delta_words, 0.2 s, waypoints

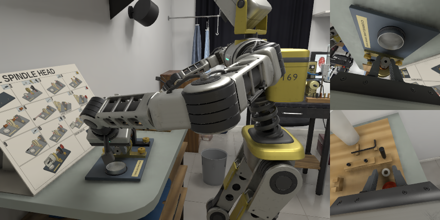R -82 335 1372, -69 71 15, 22 0 98, 40. L -149 307 681, 6 75 66, -100 1 8, 25. Base. Camera 1229, -1 26 97, 100 2 0

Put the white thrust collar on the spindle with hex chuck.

R left 3 down 8 away 1 L right 1 away 4 tipaway 0 close 24 B500500500
